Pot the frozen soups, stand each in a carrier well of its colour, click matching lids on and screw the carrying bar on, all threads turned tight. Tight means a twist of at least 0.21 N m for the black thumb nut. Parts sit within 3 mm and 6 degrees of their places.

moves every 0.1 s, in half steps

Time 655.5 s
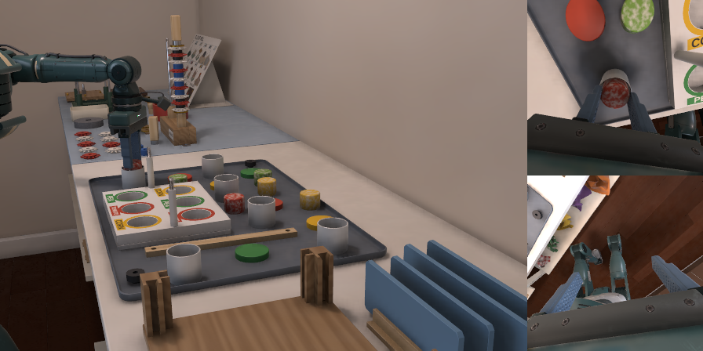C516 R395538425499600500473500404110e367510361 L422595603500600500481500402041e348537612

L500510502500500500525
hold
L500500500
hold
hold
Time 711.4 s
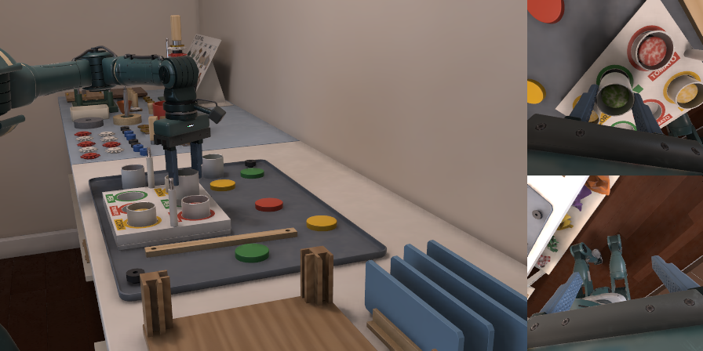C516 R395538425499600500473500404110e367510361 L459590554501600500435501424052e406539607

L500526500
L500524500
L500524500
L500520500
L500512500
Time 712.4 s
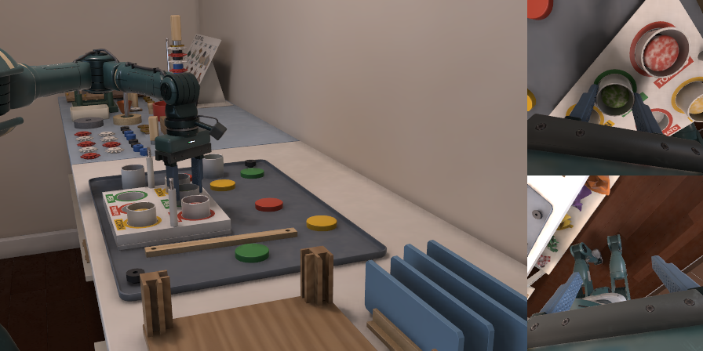C516 R395538425499600500473500404110e367510361 L459598554500600500435500424056e406540607

hold
hold
L500496500
L500480500
L501464504
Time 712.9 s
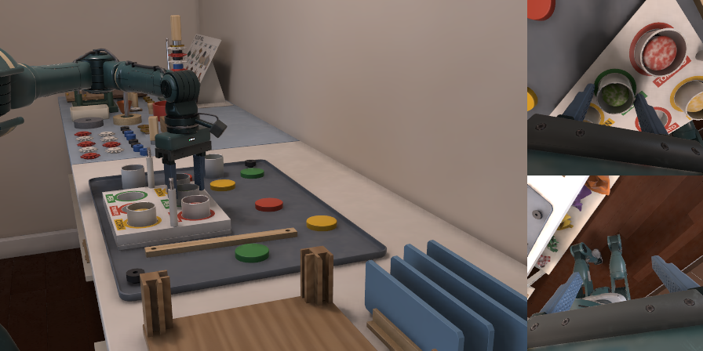C516 R395538425499600500473500404110e367510361 L459595554500600500435500424063e406540607

L502460521
L506462542500500500503
L509476573
L514490601
L514496617
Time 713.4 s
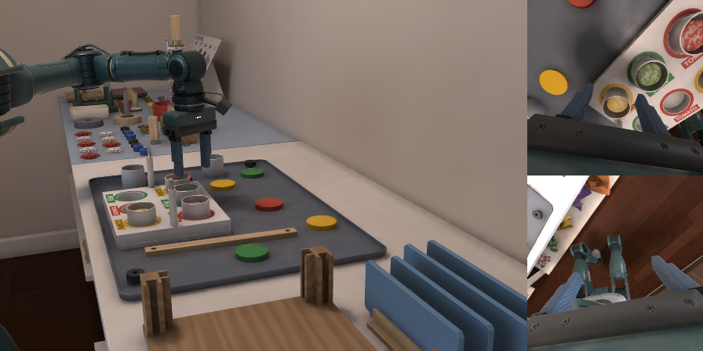C516 R395538425499600500473500404110e367510361 L461588573500600500435500424066e399538610

L514496619
L516496622
L516496620
L514496619e489504506
L514496619502500498500e497506504
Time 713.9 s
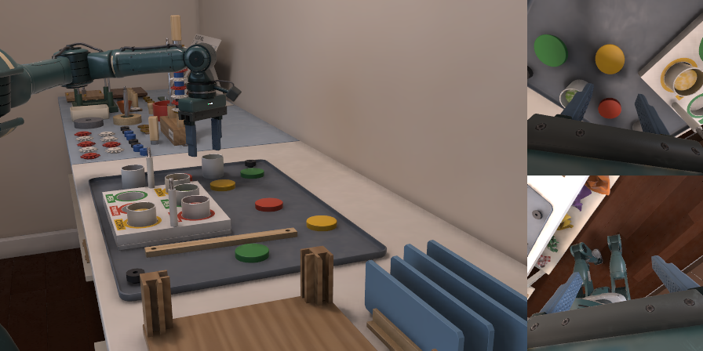C516 R395538425499600500473500404110e367510361 L465587606500600500435500424066e391538612

L514498611
L513500597
L509510563
L505518534
L503514513
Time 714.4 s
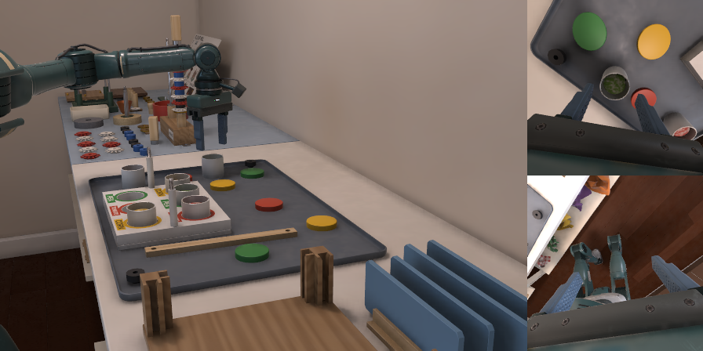C516 R395538425499600500473500404110e367510361 L467589625500600500435500424066e394538612

hold
hold
hold
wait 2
L498502500
hold
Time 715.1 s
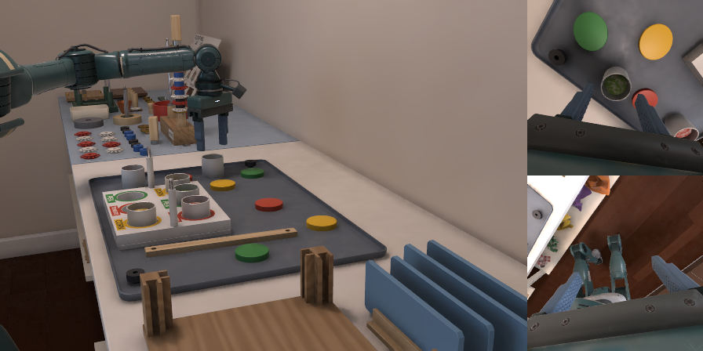C516 R395538425499600500473500404110e367510361 L467590625500600501435501424066e394538612

hold
hold
L500510498
L500522498
L500534500
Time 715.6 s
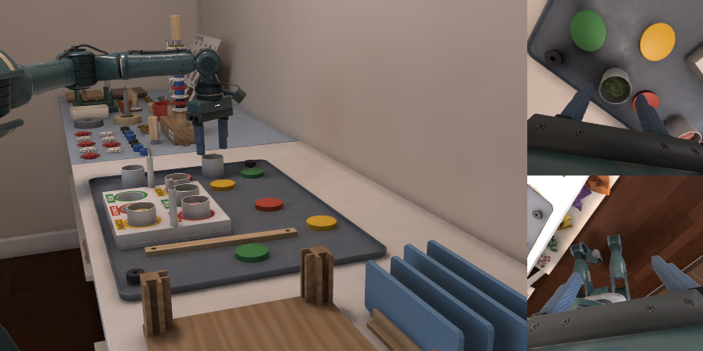C516 R395538425499600500473500404110e367510361 L467593624500600501435501424066e394538612

L498542500
L498536500
L500524500
L500510498
L500502498
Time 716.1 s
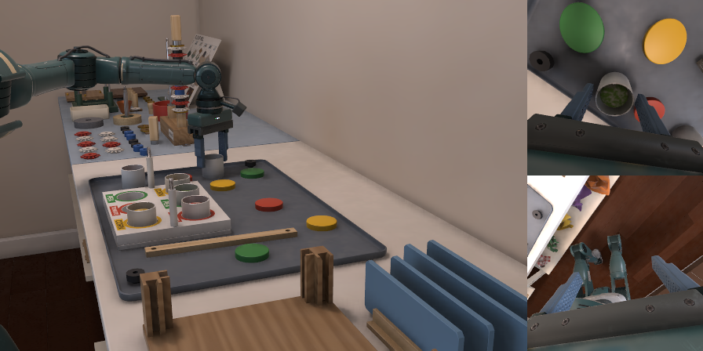C516 R395538425499600500473500404110e367510361 L467600624500600501435501424066e394539612

L500500500
L500500500500500500483
hold
hold
hold
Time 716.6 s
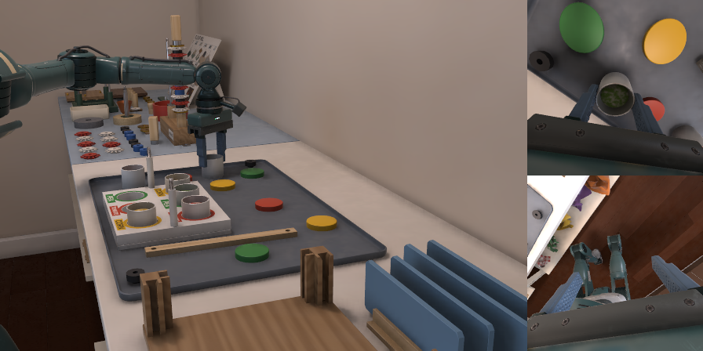C516 R395538425499600500473500404110e367510361 L467600624500600501435501424053e394539612

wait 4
L500498502
hold
hold
hold
L500480500
L500458498
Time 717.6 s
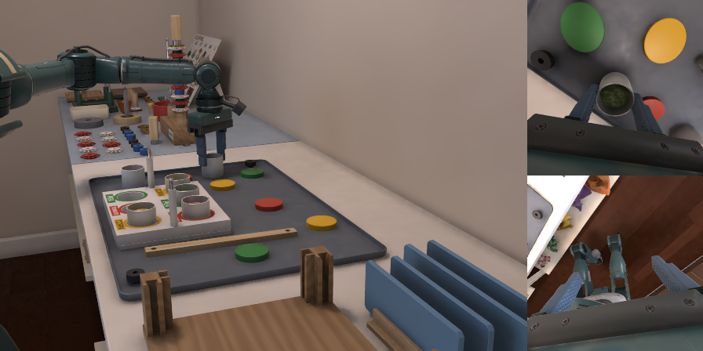C516 R395538425499600500473499404110e367510361 L467598624500600501435501424053e393539612

L497428493
L491408486500502500500
L477404465500506500500
L461412441500510500500
L447436422500512502500
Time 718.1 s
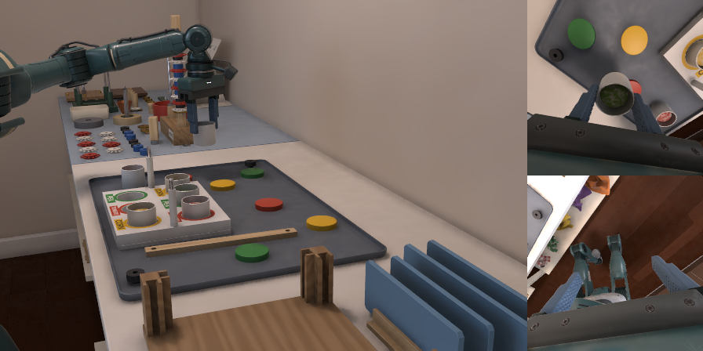C516 R395538425499600500473499404110e368510361 L462575617501600501432502427053e389537613

L438458407498512502500
L433470400498514502500e459506510
L431476398498516502500e464506505
L433478398498516502500e477504503
L433480398498516502500e482496500
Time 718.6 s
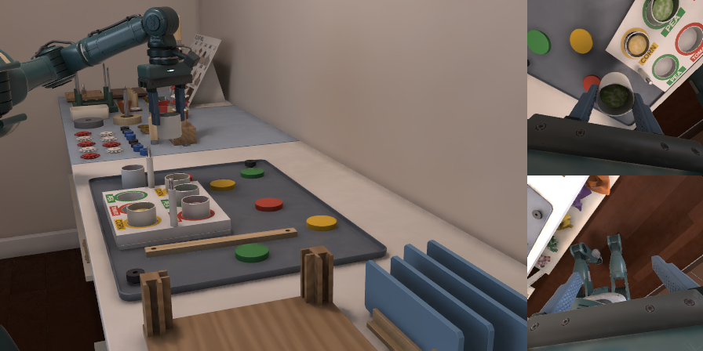C516 R395538425499600500473499404110e368510361 L444567590501600501423501437053e379537615

L433486398498514502500e490492500
L435500401500514502500e496492499
L446526417500514502500e496498501
L460556439497512504500
L475582462498510502500
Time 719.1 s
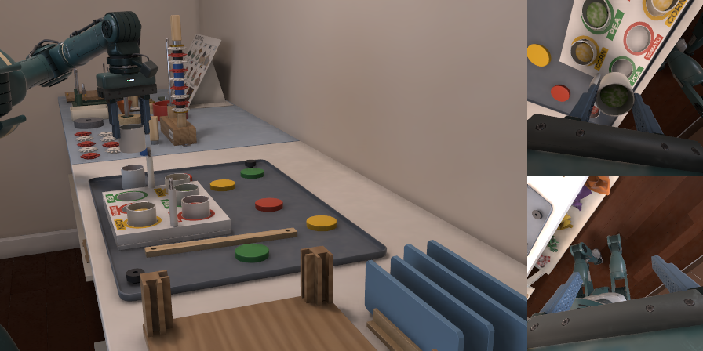C516 R395538425499600500473499404110e368510361 L429571567501600501415501447053e376536615

L488594481498508502500
L495576493498506500500
L498548498
L498522500500502500500
L500506500
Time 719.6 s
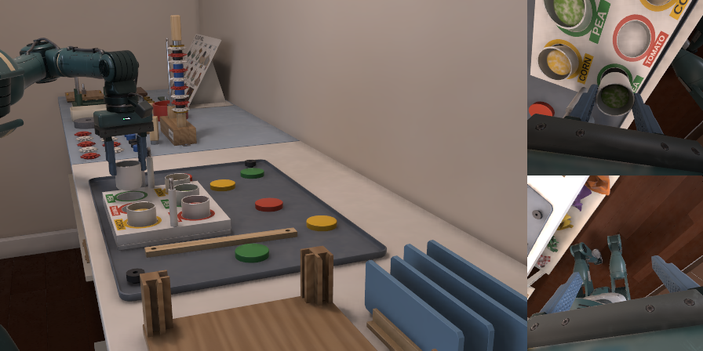C516 R395538425499600500473500404110e367510361 L427587565500600500413501451053e373534615

hold
hold
L500512500
L500524502
L500528502
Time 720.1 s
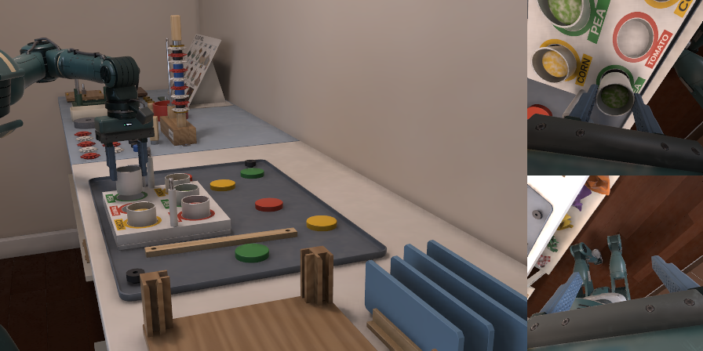C516 R395538425499600500473500404110e367510361 L427591565500600500413500451053e373534615

L500524500
L500524500
L500524500
L500520500
L500514500
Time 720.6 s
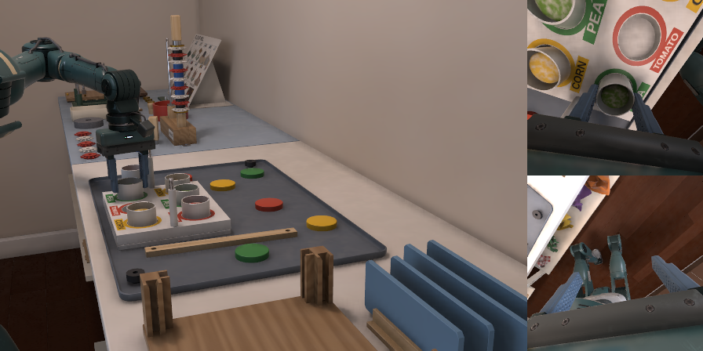C516 R395538425499600500473500404110e367510361 L427597565500600500413500452053e373534615

L500506500
hold
hold
L500500500500500500510
hold
hold
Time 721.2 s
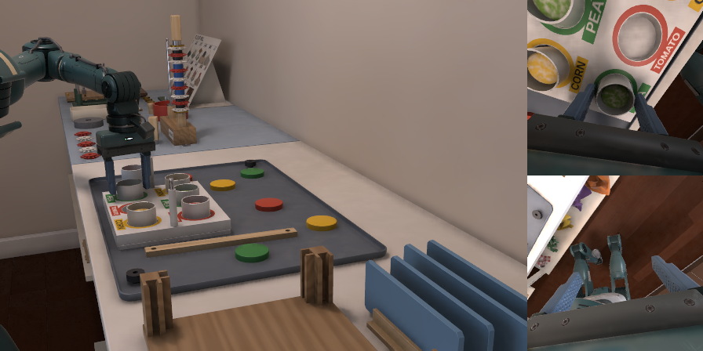C516 R395538425499600500473500404110e367510361 L427598565500600500413500452063e373533615

hold
L500490500
L500474500e498508500
L500448500e498512500
L500418502
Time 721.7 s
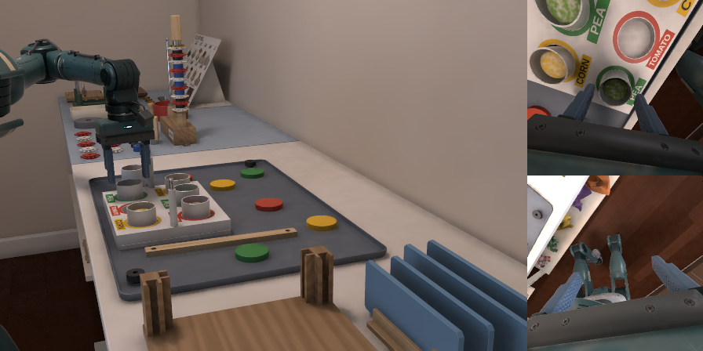C516 R395538425499600500473499404110e367510361 L427589565500600500413500451063e373535615

L498408512500500500503
L497418526
L494446550
L489480573
L485512591e424504494
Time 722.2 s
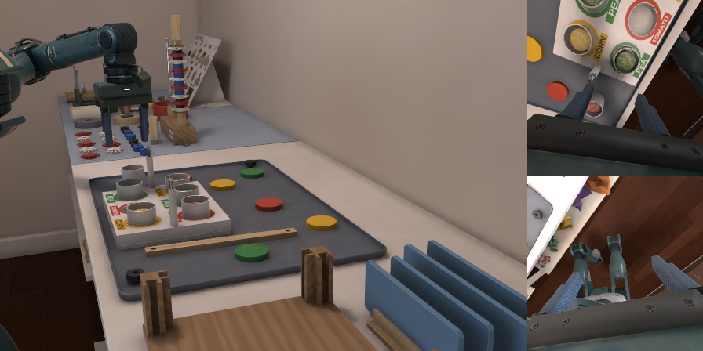C516 R395538425499600500473500404110e367510361 L425575578500600500413500451066e365535615

L485538601e422504490
L485550601e431502488
L487552593e445498489
L489546573e467502491
L492536547
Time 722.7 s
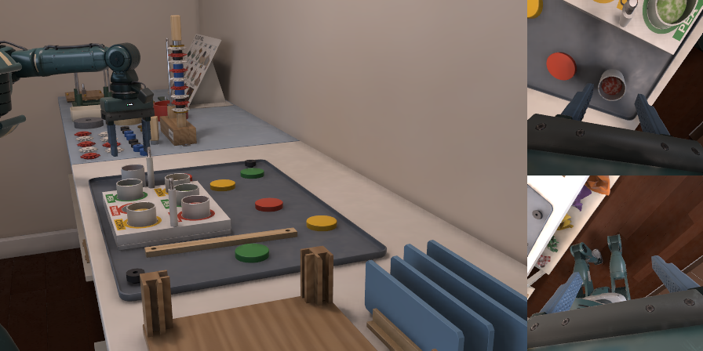C516 R395538425499600500473500404110e367510361 L422587601500600500413500451066e349536612

L497524522
L500510508
hold
hold
hold
L500510498
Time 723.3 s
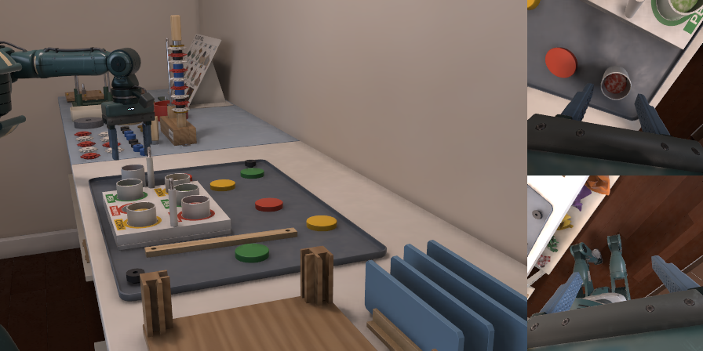C516 R395538425499600500473500404110e367510361 L422589603500600500413500451066e348536612

L498522498
L498536498
L498542500
L500536500
L500524500502498498500
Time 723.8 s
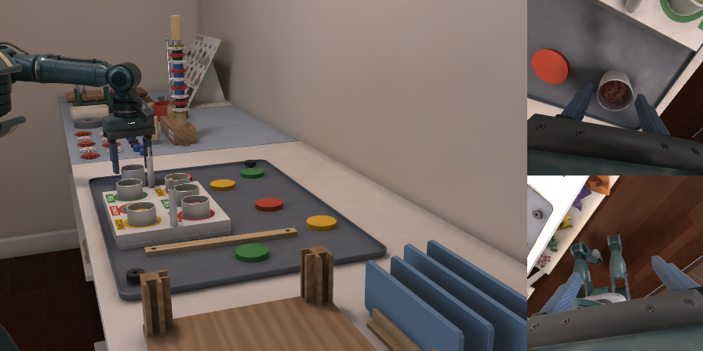C516 R395538425499600500473500404110e367510361 L421598603500600500413500452066e348535612

L500512498
L500504500500500500500
L500500500
L500500500500500500484
hold
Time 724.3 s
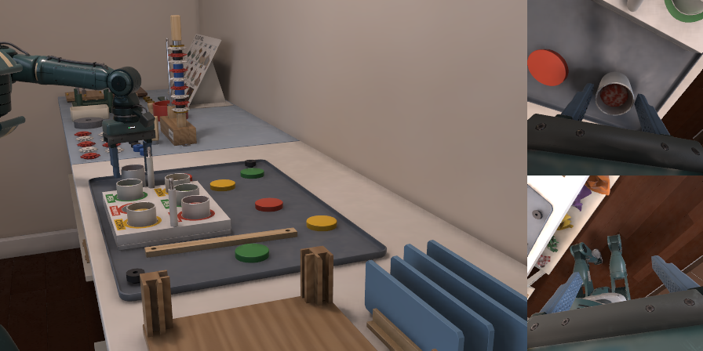C516 R395538425499600500473500404110e367510361 L421600602500600501413501451062e348535612

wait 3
L500500500500500500497
hold
hold
L500480500
L500454500e494504499
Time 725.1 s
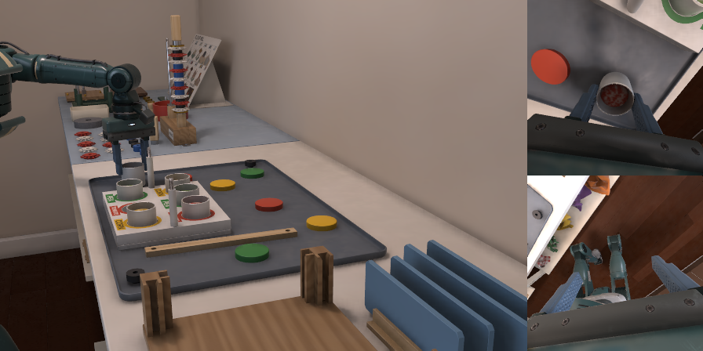C516 R395538425499600500473499404110e367510361 L421597602500600501413501451052e348535612

L500424500e496506499
L501398496
L503386484
L507390469e520452502
L515418440498500502500e531432500
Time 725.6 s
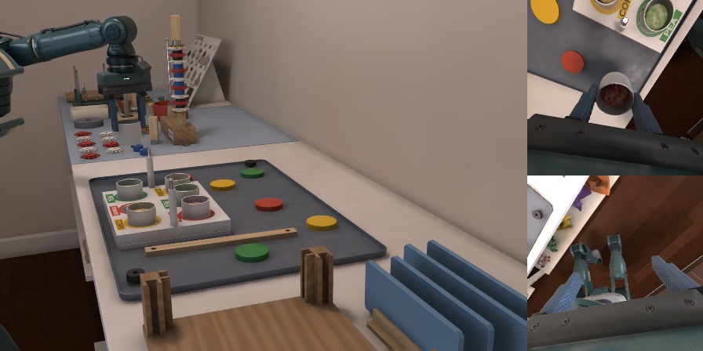C516 R395538425499600500473499404110e368510361 L422570598501600501413501451052e350531612

L521448408e546446503
L526478387
L525500379
L526508373
L526514373
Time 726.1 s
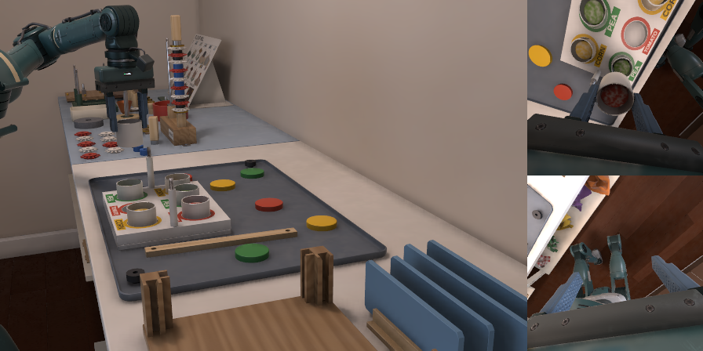C516 R395538425499600500473499404110e368510361 L429566567500600502413501451052e371526614

L525530381
L522550392498500502500
L516572422
L510586451
L505574477
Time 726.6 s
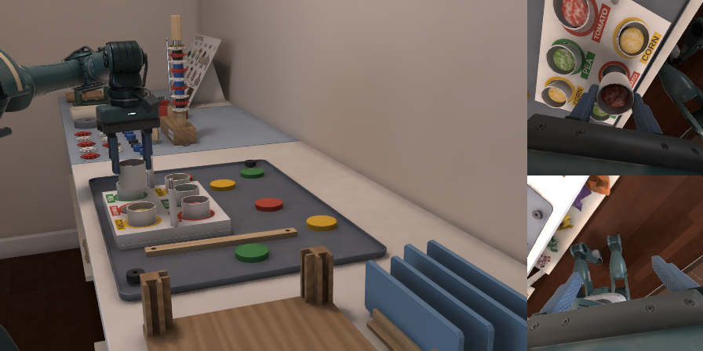C516 R395538425499600500473499404110e368510361 L434583545500600501413500451052e399540610

L501550494
L500524500
hold
hold
hold
L501510504
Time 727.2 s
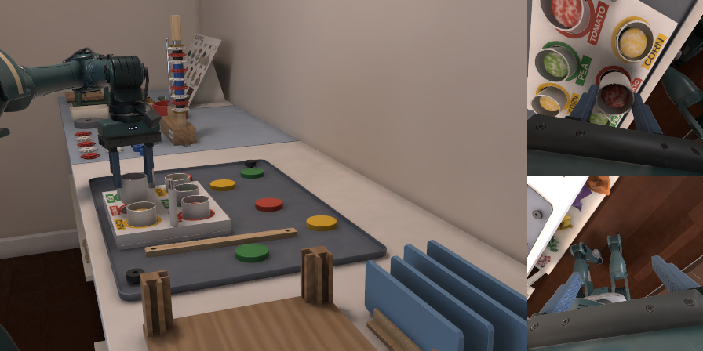C516 R395538425499600500473500404110e367510361 L434588545500600501413500451052e399540610

L502520509
L501524506
L500522502
L500524500
L500526500
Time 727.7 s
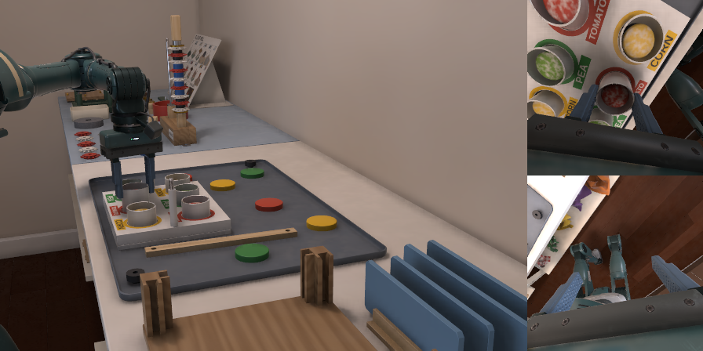C516 R395538425499600500473500404110e367510361 L435594546500600501413500451052e398540610

L500520500
L500514500
hold
hold
hold
L500502500500500500511
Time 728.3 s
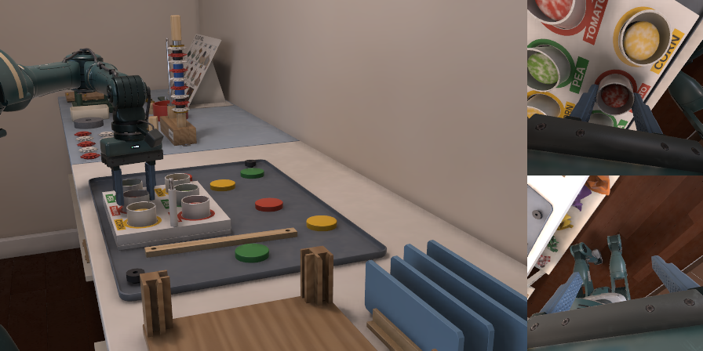C516 R395538425499600500473500404110e367510361 L435597546500600501413500451052e398540610

hold
hold
hold
L500488500
L502470500
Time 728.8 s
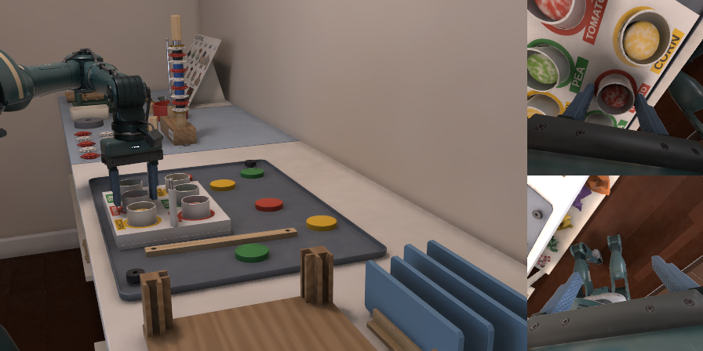C516 R395538425499600500473500404110e367510361 L435596546500600501413500451063e398540610

L508460512500500500508
L521462529500498500500
L538474551500496500500
L557490577500494500500
L568502594500492500500
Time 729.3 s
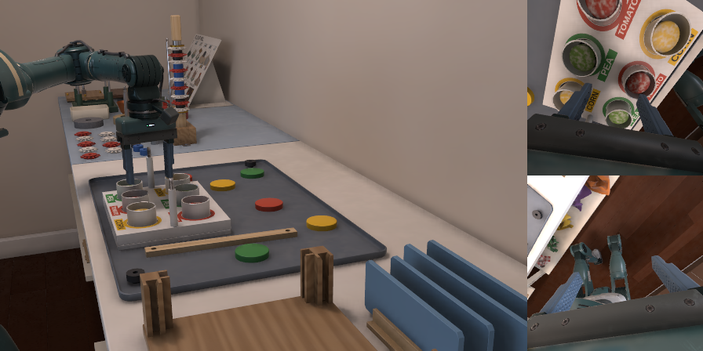C516 R395538425499600500473500404110e367510361 L443588557500600500414500449071e393535612

L573504601500490498500
L575504601500490498500
L576504604502490500500
L575506603502490500500
L575506601500490498500
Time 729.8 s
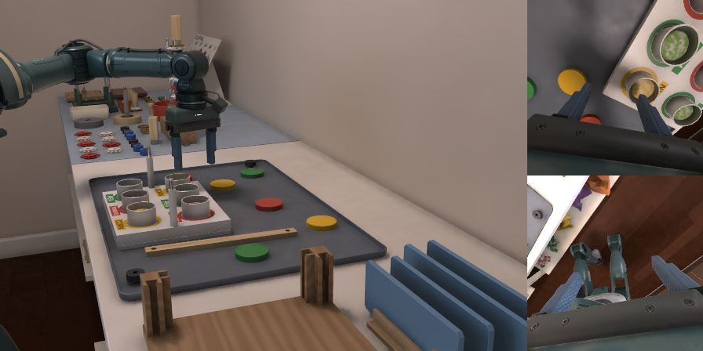C516 R395538425499600500473500404110e367510361 L463589585500600500419500441071e394536612

L566510587500492498500
L550520565502494498500
L532530541
L514538519502498498500
L505532505
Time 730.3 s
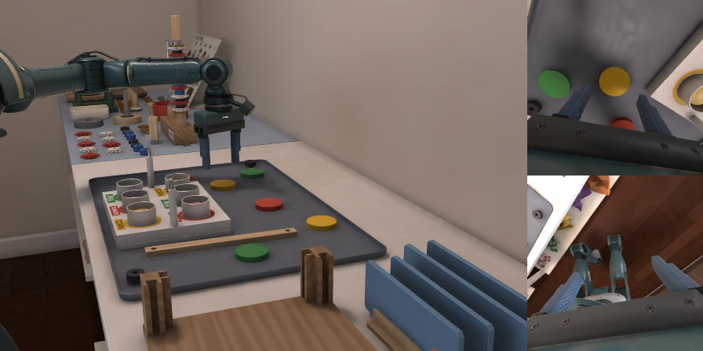C516 R395538425499600500473500404110e367510361 L474595601501600501422501437071e400542609

L500516500
hold
hold
hold
L500510498
